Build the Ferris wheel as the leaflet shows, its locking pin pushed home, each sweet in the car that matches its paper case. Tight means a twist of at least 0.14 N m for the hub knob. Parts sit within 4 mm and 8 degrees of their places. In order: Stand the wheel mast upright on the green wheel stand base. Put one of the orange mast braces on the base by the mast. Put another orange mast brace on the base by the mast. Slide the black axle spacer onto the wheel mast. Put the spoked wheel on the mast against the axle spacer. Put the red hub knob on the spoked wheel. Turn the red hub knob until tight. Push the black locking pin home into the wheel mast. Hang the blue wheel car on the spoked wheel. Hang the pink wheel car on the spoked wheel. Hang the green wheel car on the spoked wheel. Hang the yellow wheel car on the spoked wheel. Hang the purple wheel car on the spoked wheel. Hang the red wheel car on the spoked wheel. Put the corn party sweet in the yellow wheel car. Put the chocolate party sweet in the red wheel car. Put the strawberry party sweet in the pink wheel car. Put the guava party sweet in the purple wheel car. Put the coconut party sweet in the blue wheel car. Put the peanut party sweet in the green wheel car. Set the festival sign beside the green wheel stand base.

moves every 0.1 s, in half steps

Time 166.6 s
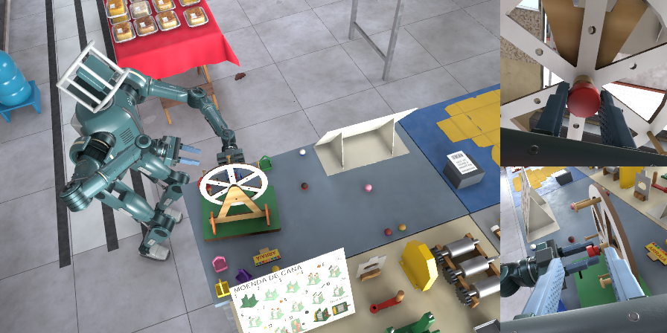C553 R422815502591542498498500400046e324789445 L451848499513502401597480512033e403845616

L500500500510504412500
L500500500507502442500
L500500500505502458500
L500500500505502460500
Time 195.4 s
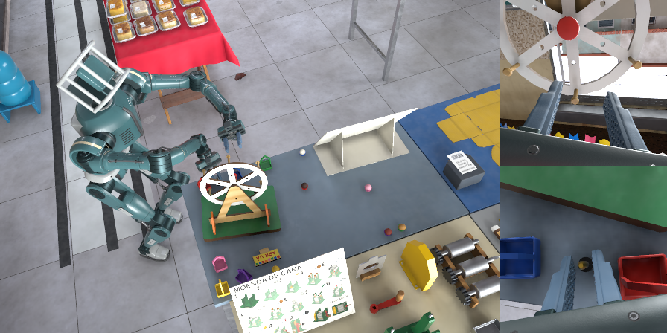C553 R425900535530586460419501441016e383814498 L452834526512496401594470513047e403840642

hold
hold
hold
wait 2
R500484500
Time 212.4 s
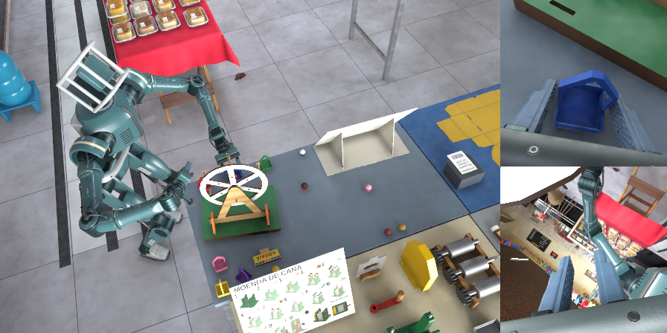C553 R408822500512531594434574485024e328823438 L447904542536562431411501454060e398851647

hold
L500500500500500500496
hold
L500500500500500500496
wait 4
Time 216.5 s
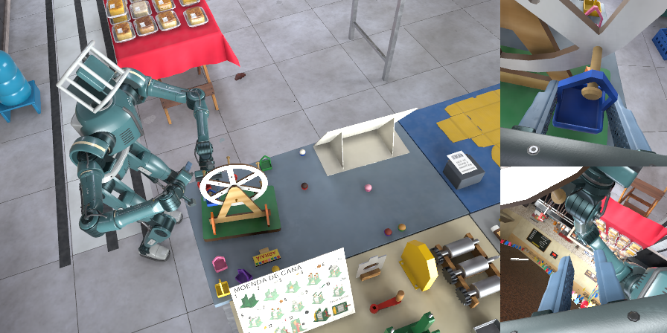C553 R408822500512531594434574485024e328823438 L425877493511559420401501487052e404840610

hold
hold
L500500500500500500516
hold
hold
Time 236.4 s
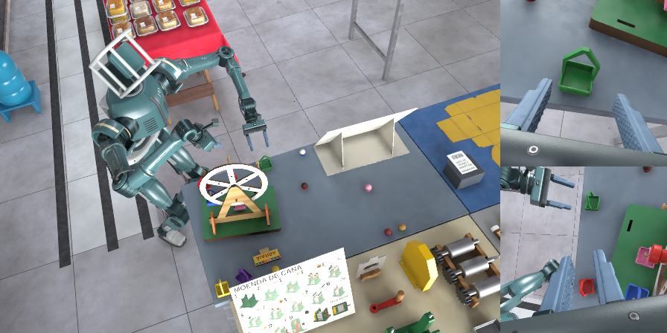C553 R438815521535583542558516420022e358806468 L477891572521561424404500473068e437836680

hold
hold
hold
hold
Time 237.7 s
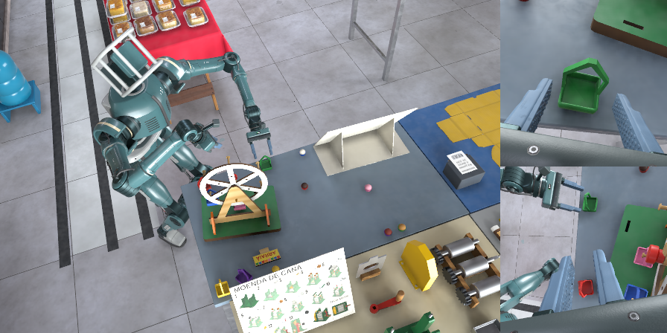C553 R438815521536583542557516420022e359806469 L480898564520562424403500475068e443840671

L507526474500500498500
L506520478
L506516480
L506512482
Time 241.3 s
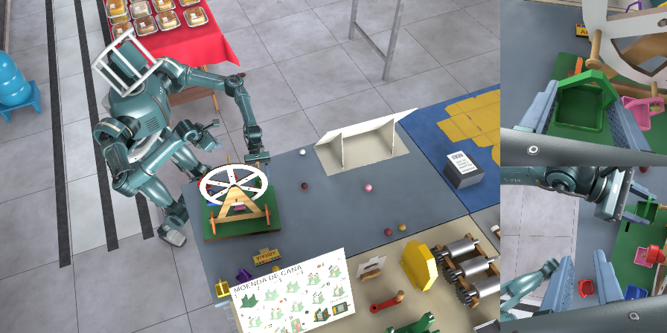C553 R438815521536583542557516420022e359806469 L478872508510559420401500487052e449835623

hold
hold
L500500490
L501498476500502500500
L503498464
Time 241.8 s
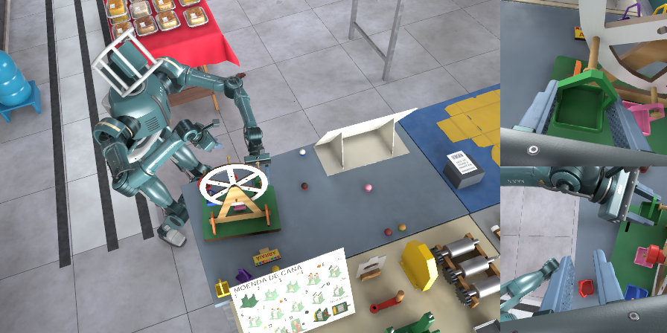C553 R438815521536583542557516420022e358806469 L478872505510559420401500488052e448835620

L505500462
L503504470
L502510482
L502514492
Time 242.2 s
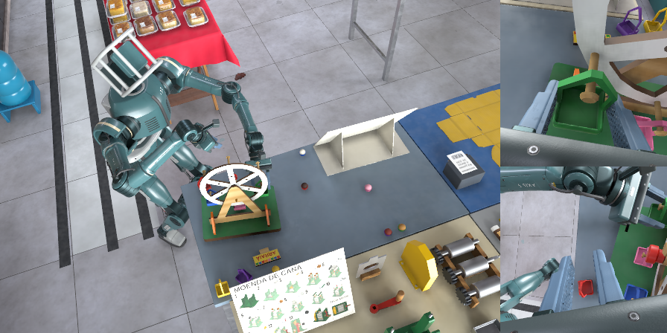C553 R438815521536583542557516420022e358806468 L479873499510559420401500488052e446836613

L500512498498500500500
L500508500
L502506502498500500500
hold
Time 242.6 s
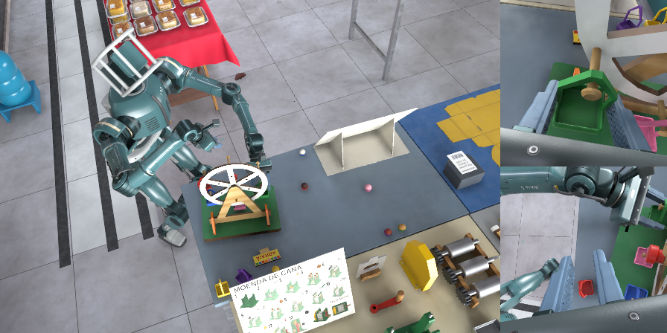C553 R438815521536583542557516420022e359806468 L479875499510558419401500488052e445837613

L500502502
hold
hold
L500500500500500500516
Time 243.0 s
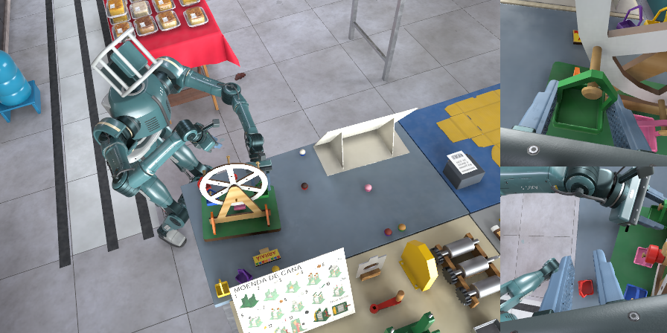C553 R438815521536583542557516420022e358806468 L479875499510558419401500488052e446838613

hold
hold
hold
R498500498 L500498502
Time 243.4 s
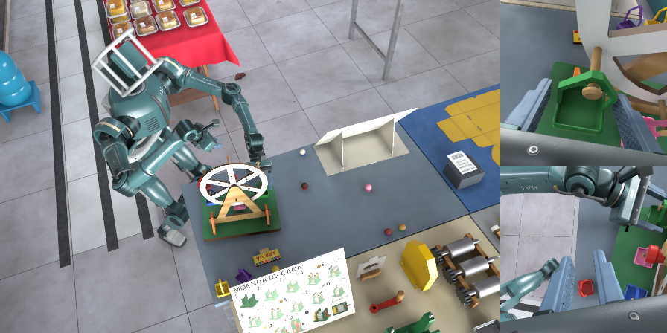C553 R438815521536583542557516420022e358806468 L479875499510558419401500488068e446838613

R492498488500504500500 L498492510
R481498474500510502500 L498484522
R467496455500520504500 L497474534
R455496437498528504500 L495470542
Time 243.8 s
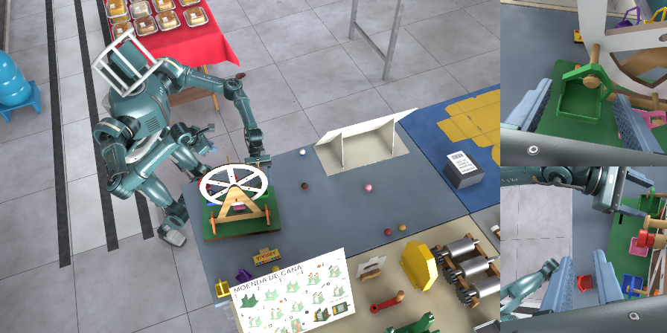C553 R434814514538584538548517414022e354806466 L478871505510558419401500488068e448836618

R446502415498538506500 L495474538
R442512397498548508500 L497480526
R448528387496554508500 L498490512
R455542383494558508500
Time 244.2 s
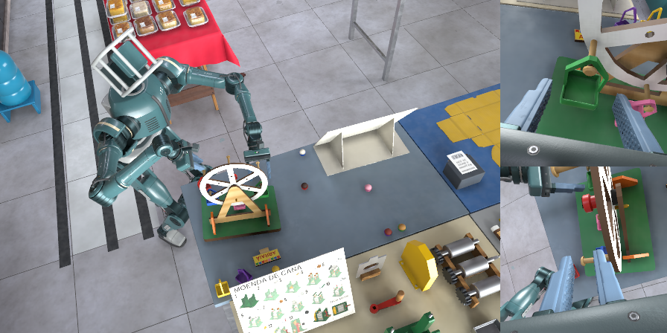C553 R423818492545587522515517403022e337808461 L478867509510558419401500488068e450833625

R470556385494560506500
R484564384494560504500
R500570388492558502500e466516497
R510576390490558502500 Le502490498
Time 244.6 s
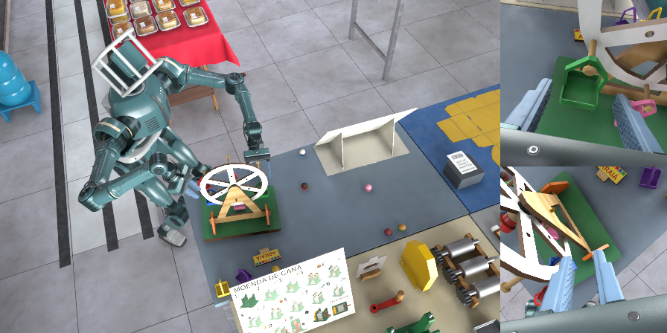C553 R420832469547588498473512404022e326813459 L478868509510558419401500488068e450833625

R518578394488558500500
R522582396486558500500 L500500502
R526582401486556498500
R530582405484554496500
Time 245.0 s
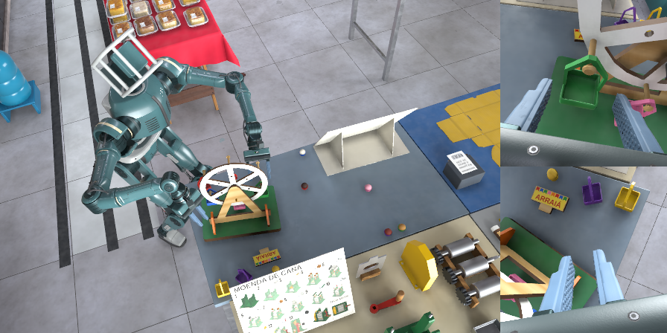C553 R425848447541587472436505423022e328817459 L478867510510558419401500488068e450832625

R530586409482554494500
R530588411480552492500
R528586413480550492500e556522507
R524582413480548492500
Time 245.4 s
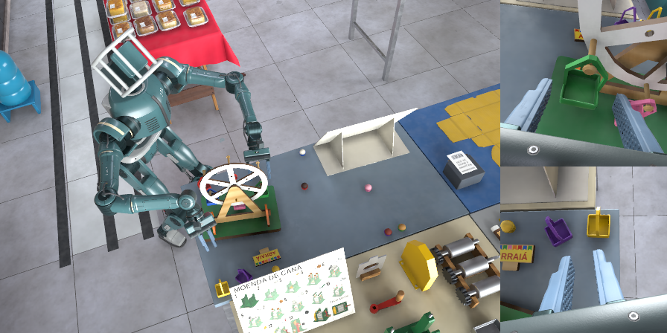C553 R431866428529580447412500452022e337822460 L478867510510558419401500488068e450832625

R520572422480542492500
R515558436480534492500
R511540454484524494500
R509524470490514496500
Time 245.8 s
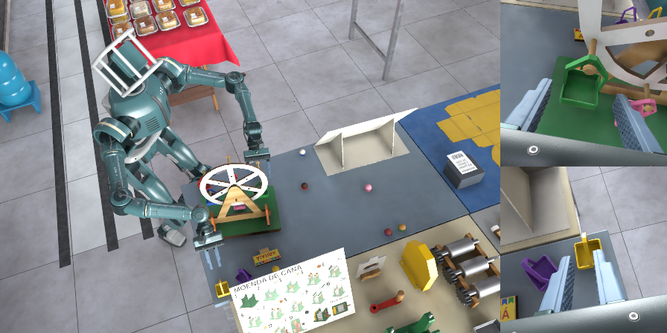C553 R434877416519572433404499472022e348827462 L478868510510558419401500488068e450832625

R506510486496506496500
hold
hold
hold
R502508494
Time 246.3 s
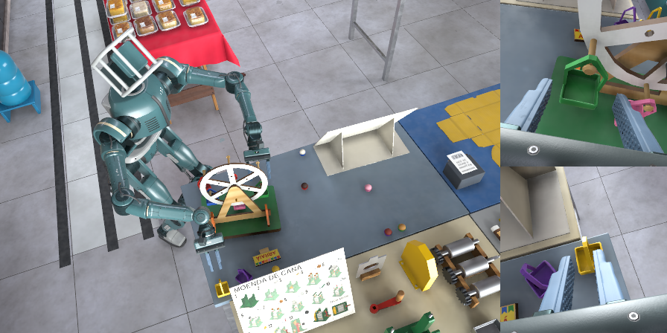C553 R434878415519571432403500474022e349828463 L478868510510558419401500488068e450832625

R504520486
R505534476500498500500
R507542470
R507542470500498500500
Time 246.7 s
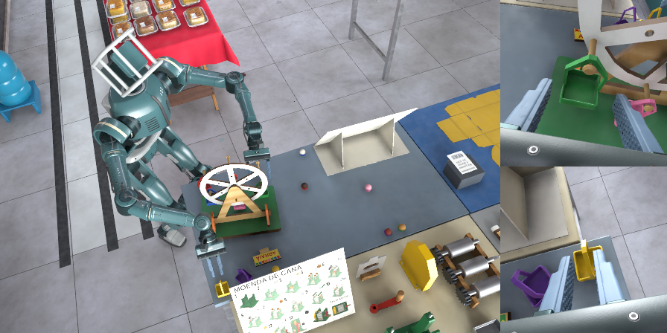C553 R435884410519571432404501473022e352831464 L478868510510558419401500488068e450832625

R507538472
R506530478500498498500
R504524480
R504518484
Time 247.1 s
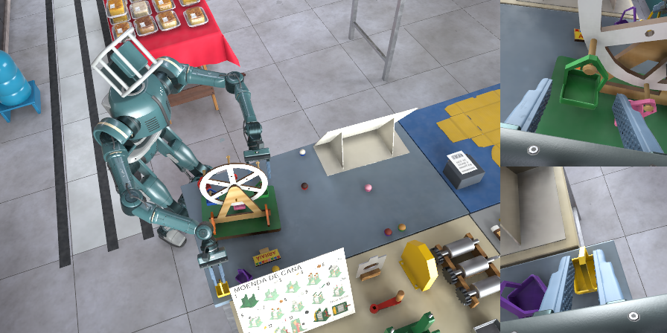C553 R436891405521571432404501472022e355834466 L478868510510558419401500488068e450832625

R506514486
R504508492
hold
hold
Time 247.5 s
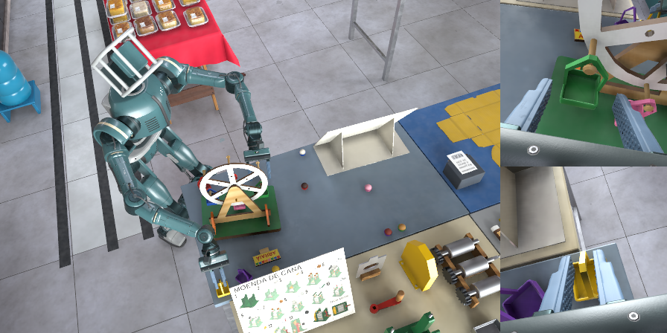C553 R437893403521571432404502472022e357836467 L478868510510558419401500488068e450832625

R500500500500500500491
R500500500
R500500500500500500492
R500500500500500500494
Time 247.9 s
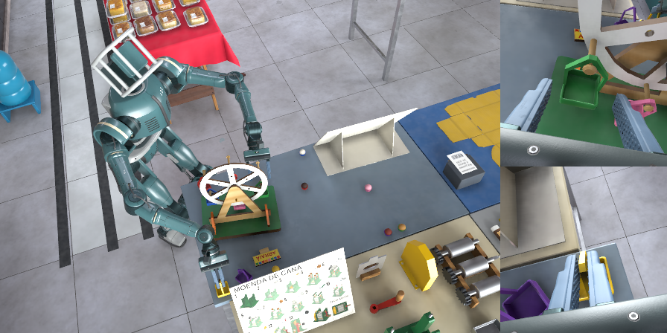C553 R437893403521571432404502472010e357836467 L478868510510558419401500488068e450832625

hold
R500500500500500500497
hold
hold
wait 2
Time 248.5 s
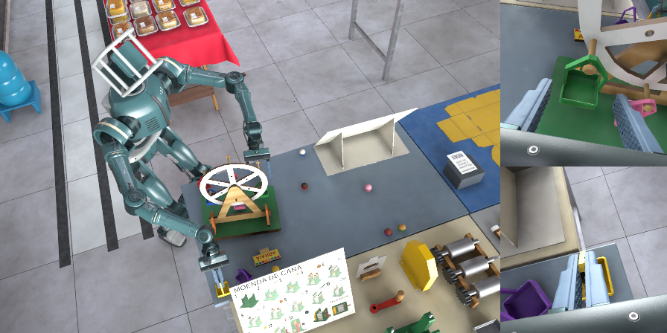C553 R437893403521571432404502472006e357836467 L478868510510558419401500488068e450832625

R500486498 L492486502502500502508
R500468500502498500500 L484470508504502502500
R498446502 L472448515506502502500
R498432508504494500500 L460432521508502504500
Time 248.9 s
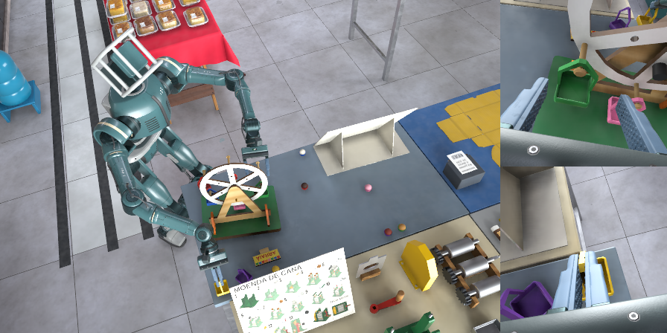C553 R437887403521571433404502471006e356833466 L475862511508560420401499489076e451828627

R496414522506488500500 L449412527510504506500
R493402538510480498500 L441398531512504508500
R493394552512476498500e442450479 L437390533512504508500
R495394562514474498500 L437390533512506508500
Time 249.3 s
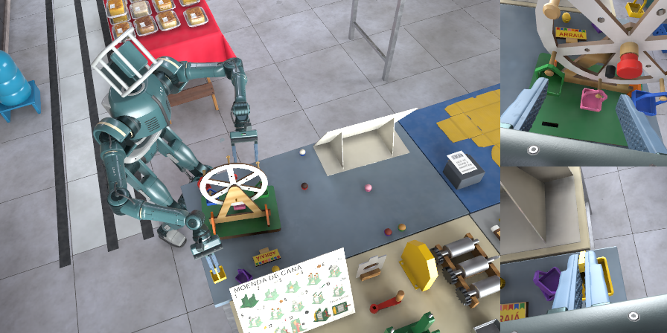C553 R436868410530575441409505460006e346824462 L463842517504566425401495491076e451814632

R500392572514472496500 L437390533514506508500
R500396578514470496500 L437390533514506508500
R500400580512470496500 L437390531514504508500
R500400584512470496500 L435388531512504508500
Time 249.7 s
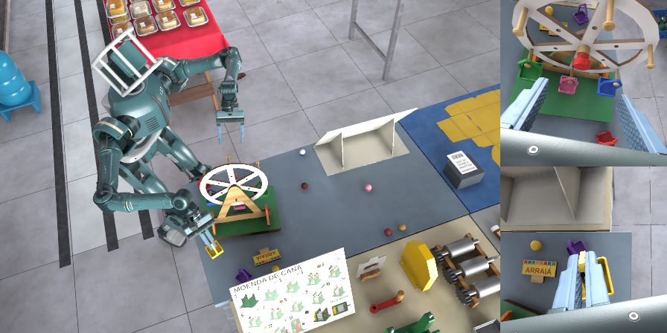C553 R435846426543578455419512442006e337817460 L450819524497573432401491494076e448800633

R496400584512470496500 L437390531512504508500
R494400586514470496500 L439394531512506508500
R492406588514472496500 L447408527512504508500
R490408590512470496500e492470504 L456422523510504506500
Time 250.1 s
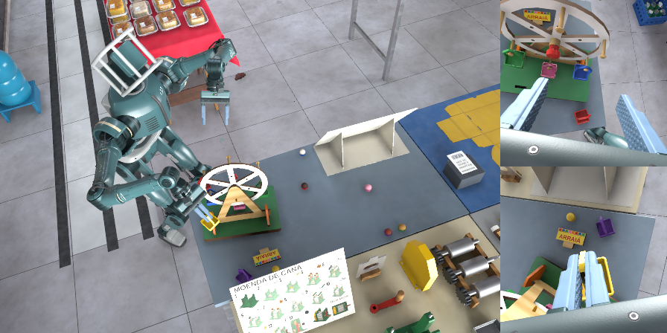C553 R433825444554580472434520428006e334812460 L437797530491578438401486496076e443788631

R490410592512470496500e496468506 L470446517506502504500
R490412598512470496500 L480464510504502502500
R492418602512470496500 L492484504
R496424608512470496500
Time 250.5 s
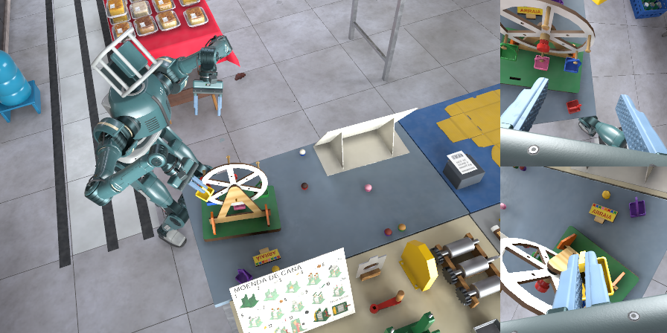C553 R431807464560579491451527417006e335806461 L432788533489580441401484497076e440783629

R498430614514470496500 L500500500
R503438620514470496500
R509448622514470496500
R513458624514470496500
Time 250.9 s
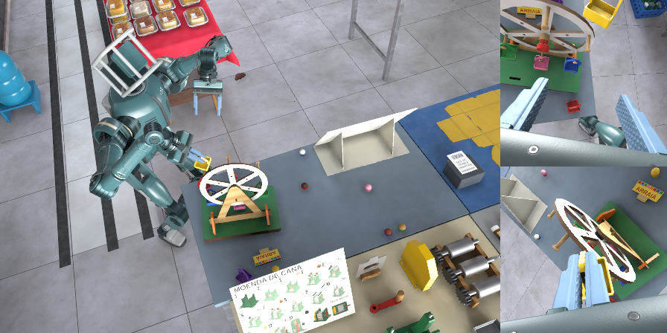C553 R431794489562578511471536411006e341801464 L432788533489580441401484497076e440783629

R515466626514472496500e540478517
R517472624512474496500e544476521
R516482610510478496500e540482519
R516488590508482498500
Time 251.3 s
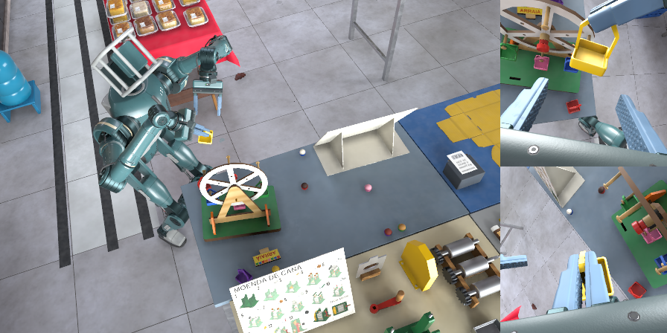C553 R433788514560574529489544411006e350796468 L432788533489580441401484497076e440783629

R511494564506486498500
R509496540504492500500
R504498518502496500500
hold
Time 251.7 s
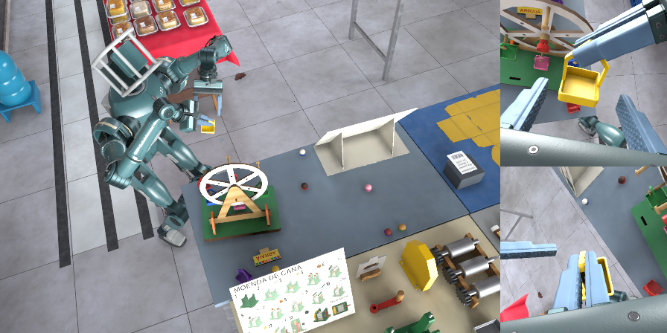C553 R435787523558573535495547412006e355795470 L432788533489580441401484497076e440783629

R498500500
hold
R500500500 L500502498
L500508492
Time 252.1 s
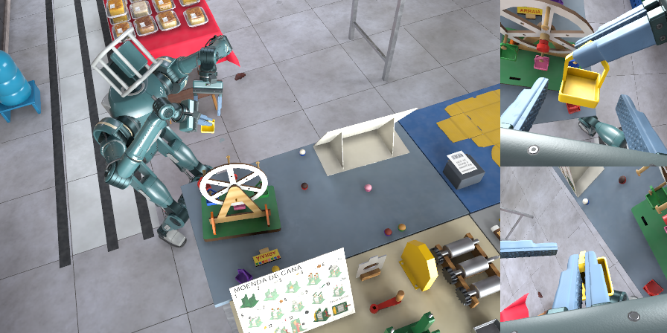C553 R435787524558573535495547412006e355795470 L432788533489580441401484497076e440783629

L502514484500500502500
L502520478
L499524476
L497526476498502500500
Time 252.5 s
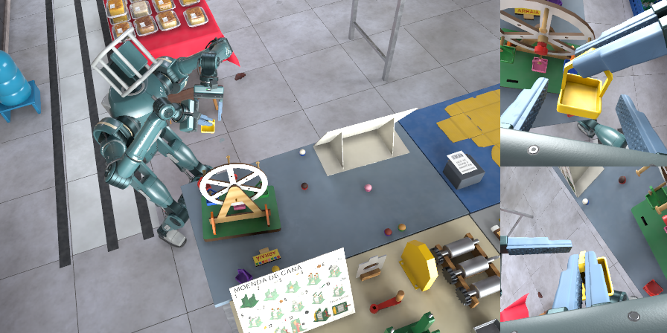C553 R435787523558573535495547412006e355795470 L432792529488580441402483497076e441785626

L496524480
L496520482
L496518486
hold
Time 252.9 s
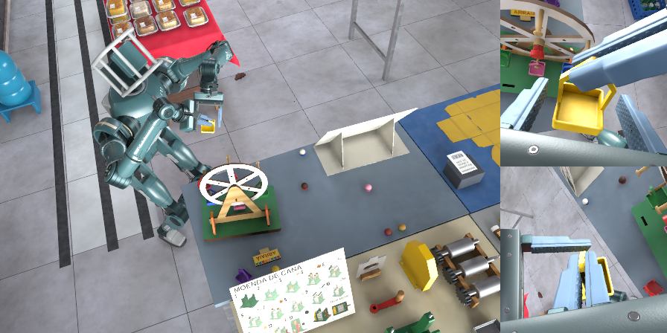C553 R435787523558573535495547412006e355795470 L431797525488580441401483498076e441787624

L500504498
hold
L500500500500500500496
hold
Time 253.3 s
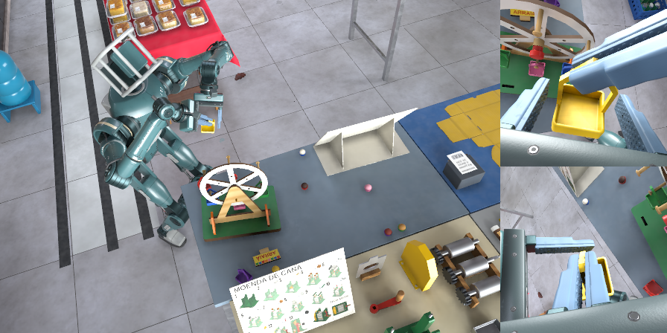C553 R435787523558573535495547412006e355795470 L431797525488580441401483498072e441787624

L500500500500500500496
L500500500500500500496
L500500500500500500496
L500500500500500500496
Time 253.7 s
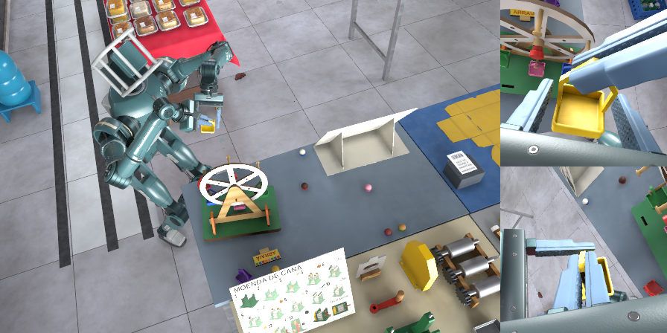C553 R435787523558573535495547412006e355795470 L431797525488580441401483498064e441787624

L500500500500500500496
L500500500500500500496
L500500500500500500496
L500500500500500500496
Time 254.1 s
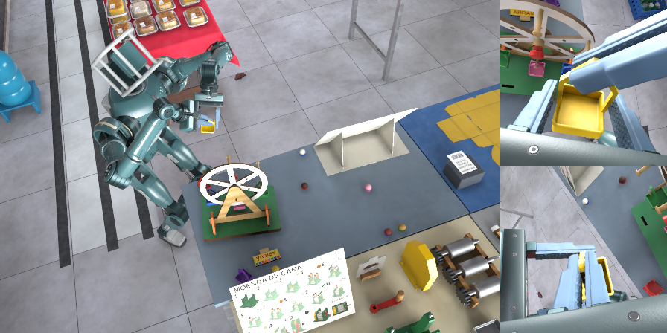C553 R435787523558573535495547412006e355795470 L431797525488580441401483498056e441787624

L500500500500500500496
L500500500500500500496
L500500500500500500496
L500500500500500500496
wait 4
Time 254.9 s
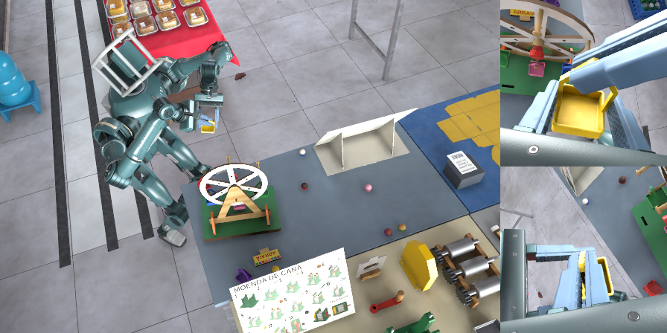C553 R435787523558573535495547412006e355795470 L431797525488580441402483498052e441787624

R500500500500500500516
hold
hold
hold
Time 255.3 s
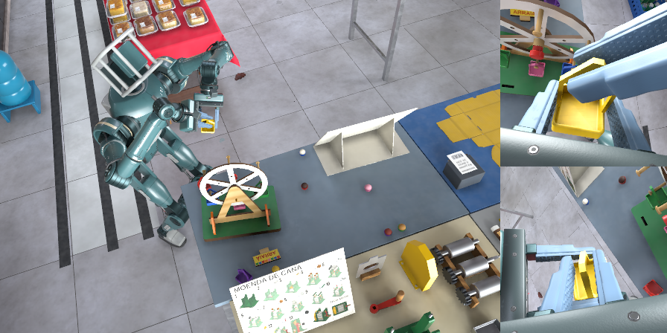C553 R435787523558573535495547412022e355795470 L431797525488580441402483498052e441787624

R496496498
R488486492
R480474486
R472462483
